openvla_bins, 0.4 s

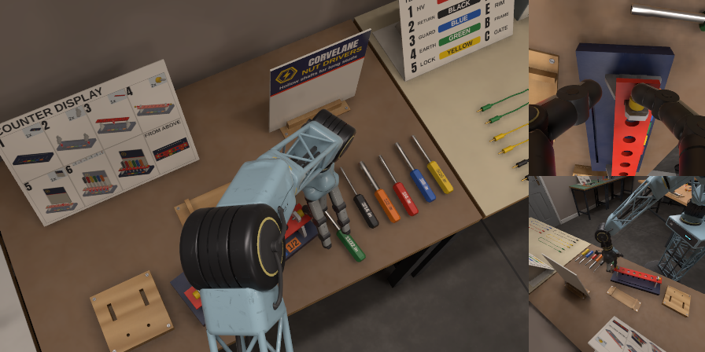R 85 55 1466, -16 49 86, 63 72 -30, 29, tips 0 -27 176, 30 124 157, 0 25 178, -30 124 157. Base. Camera 2275, 1 -39 -92

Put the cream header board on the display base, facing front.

125 130 127 128 128 128 48 128 128 128 128 128 128 128 128 128 128 128 128 128 128 128
